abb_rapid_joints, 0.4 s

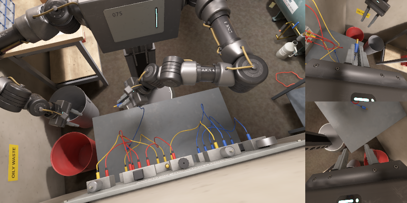R joints 67 82 -79 130 -62 -2 67, 362 -377 255, 14 35 -92, 93 -38 0, 45. L joints 86 10 -90 124 -44 -26 112, 377 -138 374, 10 -76 -64, -98 -17 4, 10. Torso joints 914. Base. Camera 649 -33 1078, -33 4 -94, 22 97 -4
T_ROB_R: MoveAbsJ [66.9,82.0,-79.1,130.1,-61.9,-1.8,67.2], vmax, fine, tool0;
T_ROB_R: g_MoveTo 45.0;
T_ROB_L: MoveAbsJ [86.5,10.1,-90.1,124.0,-44.5,-26.1,111.9], vmax, fine, tool0;
T_ROB_L: g_MoveTo 10.4;
Set_torso [914.4];
Set_base [0.0,0.0,0.0];

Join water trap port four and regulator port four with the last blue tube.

T_ROB_R: MoveAbsJ [85.4,56.5,-97.1,133.1,-84.6,-5.2,115.5], vmax, fine, tool0;
T_ROB_L: MoveAbsJ [103.4,5.9,-83.0,129.9,-51.7,-22.1,135.7], vmax, fine, tool0;
T_ROB_L: g_MoveTo 0.5;
Set_torso [915.2];
Set_base [0.1,0.0,0.0];
